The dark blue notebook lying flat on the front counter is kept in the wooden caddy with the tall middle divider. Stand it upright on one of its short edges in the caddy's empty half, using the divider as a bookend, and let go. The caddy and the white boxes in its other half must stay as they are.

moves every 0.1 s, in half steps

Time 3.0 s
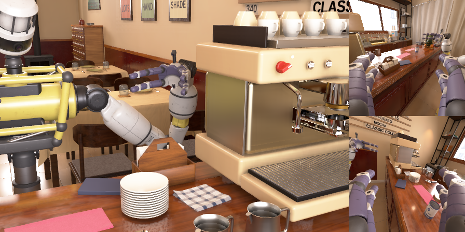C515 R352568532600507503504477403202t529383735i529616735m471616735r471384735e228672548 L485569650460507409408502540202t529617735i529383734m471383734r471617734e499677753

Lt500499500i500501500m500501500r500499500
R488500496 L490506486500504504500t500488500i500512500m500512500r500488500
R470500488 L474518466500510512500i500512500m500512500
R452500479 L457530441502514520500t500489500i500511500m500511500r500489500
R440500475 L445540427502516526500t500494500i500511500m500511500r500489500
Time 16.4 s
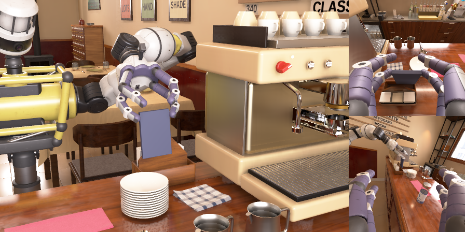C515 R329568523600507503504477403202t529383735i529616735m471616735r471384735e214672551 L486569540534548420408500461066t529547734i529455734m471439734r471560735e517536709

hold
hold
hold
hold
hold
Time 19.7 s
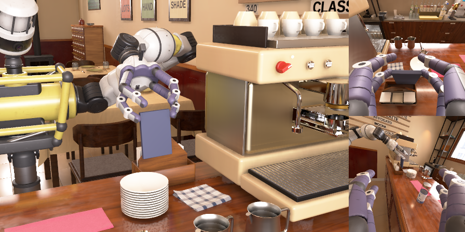C515 R329568523600507502504477403202t529383735i529616735m471616735r471384735e214672551 L487570540535548420408500460067t529547734i529455734m471439734r471560735e517537709

L534552522498500502500
L532562518498500502500e524546530
L520564512e518538522
R500500500 L514562506e514530510
L508558504e512526502
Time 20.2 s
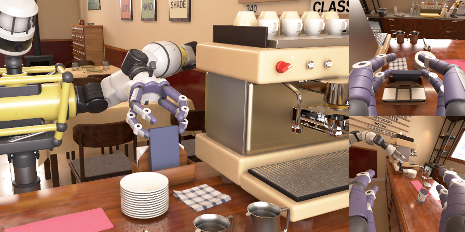C515 R329568523600507503504477403202t529383735i529616735m471616735r471384735e214672551 L493584544534548419408498461066t529547734i529455734m471439734r471560735e523548715

L502544500e508518498
L498534502e508518496
L500524502500500500500e508520498
L498514506496500498500e512528504
L494506512492500498500e512534508
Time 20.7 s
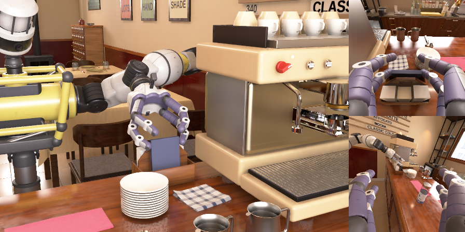C515 R329568523600507503504477403202t529383735i529616735m471616735r471384735e214672551 L494594545534546418408499460066t529547734i529455734m471439734r471560734e525554715

hold
hold
hold
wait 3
L500502500
Lt500507501i500493501m500503500r500498500
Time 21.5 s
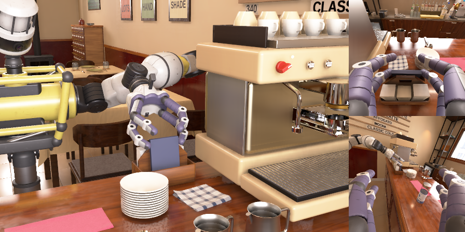C515 R329568523600507503504477403202t529383735i529616735m471616735r471384735e214672551 L493594546535544417408498460066t529547734i529455734m471439734r471560734e526557716

L500500500t500521502i500478502m500491501r500510501
L500496500t500531501i500467501m500482500r500520500
L498484502t500526500i500471500m500481500r500521500
L496470506m500488499r500513499
L494454512m500495500
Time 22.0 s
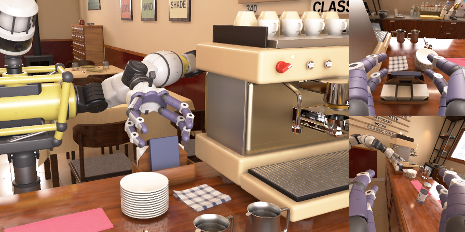C515 R329568523600507503504477403202t529383735i529616735m471616735r471384735e214672551 L493591546535544417408498460132t529579735i529421735m471420735r471580735e526556716

L492444518r500501500
L488434528504498500500e490470516
L483426536506496500500e484458516
L477426542512494504500
L477434546516492506500
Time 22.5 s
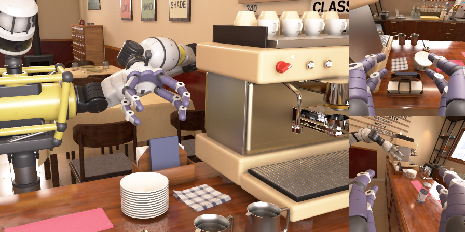C515 R329568523600507503504477403202t529383735i529616735m471616735r471384735e214672551 L489574555535548420409499459135t529580735i529419735m471419735r471581735e523549720

L477444546518492506500
L479460540516492504500
L488478524510494502500
hold
L502500500502498500500
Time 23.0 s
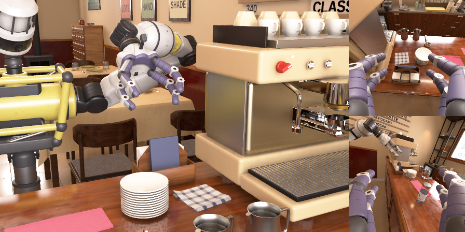C515 R329568523600507503504477403202t529383735i529616735m471616735r471384735e214672551 L485565563537557427411500455135t529580735i529419735m471419735r471581735e520541720

hold
L500500500
hold
hold
hold
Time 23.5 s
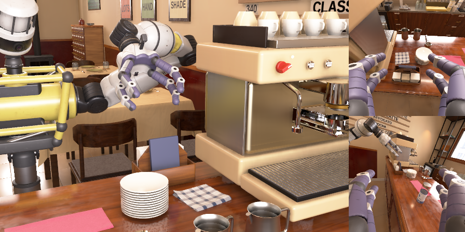C515 R329568523600507503504477403202t529383735i529616735m471616735r471384735e214672551 L486565563538557427411500454135t529580735i529419735m471419735r471581735e519541719

hold
hold
hold
hold
hold
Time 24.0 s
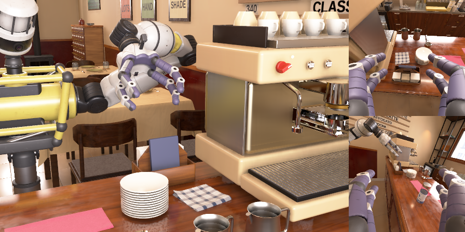C515 R329568523600507503504477403202t529383735i529616735m471616735r471384735e214672551 L486565563538557427411500454135t529580735i529419735m471419735r471581735e520541719

hold
hold
hold
hold
hold
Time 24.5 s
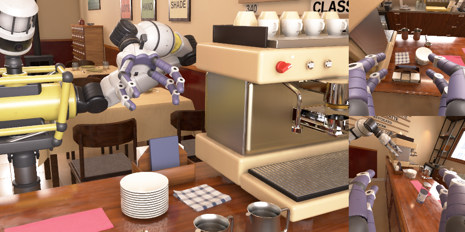C515 R329568523600507503504477403202t529383735i529616735m471616735r471384735e214672551 L486565563538557427411500454135t529580735i529419735m471419735r471581735e520541719

done
